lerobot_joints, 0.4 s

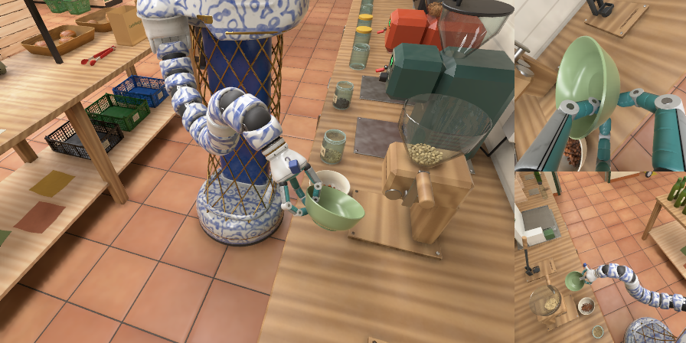R joints -37 21 -8 23 6 -36 137, 674 489 146, 32 70 -64, 23 -71 -66, 29, tips 0 8 133, 22 20 134, -21 21 135. Torso joints 373. Camera 1120 496 672, -68 -23 -69, -30 95 -2
{"j1.pos": -36.7, "j2.pos": 21.2, "j3.pos": -8.3, "j4.pos": 23.4, "j5.pos": 6.1, "j6.pos": -36.5, "j7.pos": 137.2, "grip.pos": 21, "thumb_x.pos": 0.0, "thumb_y.pos": 8.1, "thumb_z.pos": 132.9, "index_x.pos": 21.9, "index_y.pos": 19.8, "index_z.pos": 134.3, "middle_x.pos": -21.4, "middle_y.pos": 21.3, "middle_z.pos": 134.8, "t1.pos": 372.8}

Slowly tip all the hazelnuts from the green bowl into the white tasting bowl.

{"j1.pos": -30.4, "j2.pos": 23.2, "j3.pos": -11.1, "j4.pos": 18.2, "j5.pos": 8.2, "j6.pos": -31.7, "j7.pos": 154.4, "grip.pos": 19, "thumb_x.pos": 0.0, "thumb_y.pos": 20.5, "thumb_z.pos": 119.5, "index_x.pos": 19.3, "index_y.pos": 10.5, "index_z.pos": 131.8, "middle_x.pos": -20.3, "middle_y.pos": 10.8, "middle_z.pos": 133.1, "t1.pos": 372.9}
